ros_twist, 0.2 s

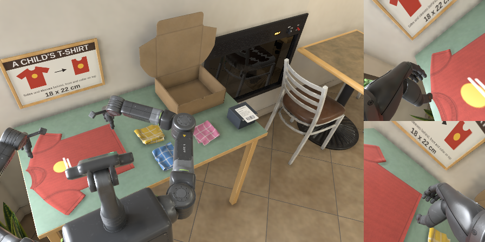R 661 -175 113, 0 0 -100, 100 0 0, 46, tips 14 16 124, 21 78 125, 4 77 125, -13 78 122, -28 80 109. L 660 197 112, 0 0 -100, -100 0 0, 46, tips 15 -17 124, 21 -78 125, 4 -78 126, -13 -78 122, -28 -80 110. Base. Camera -365 57 1157, 60 -38 -71, -50 -87 4

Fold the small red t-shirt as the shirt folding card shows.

right_twist: {linear: {x: 0.036, y: 0.000, z: -0.036}, angular: {x: 0.00, y: 0.00, z: 0.00}}
right_gripper: {position: 0.046}
right_thumb: {thumb_x: 0.000, thumb_y: 0.000, thumb_z: 0.000}
right_index: {index_x: 0.000, index_y: 0.000, index_z: 0.000}
right_middle: {middle_x: 0.000, middle_y: 0.000, middle_z: 0.000}
right_ring: {ring_x: 0.000, ring_y: -0.006, ring_z: 0.000}
right_little: {little_x: 0.000, little_y: 0.000, little_z: 0.000}
left_twist: {linear: {x: 0.038, y: -0.004, z: -0.041}, angular: {x: 0.00, y: 0.00, z: 0.00}}
left_gripper: {position: 0.046}
left_thumb: {thumb_x: 0.000, thumb_y: 0.000, thumb_z: 0.000}
left_index: {index_x: 0.000, index_y: 0.000, index_z: 0.000}
left_middle: {middle_x: 0.000, middle_y: 0.005, middle_z: 0.000}
left_ring: {ring_x: 0.000, ring_y: 0.000, ring_z: 0.000}
left_little: {little_x: 0.000, little_y: 0.000, little_z: 0.000}
cmd_vel: {linear: {x: 0.000, y: 0.000}, angular: {z: 0.00}}
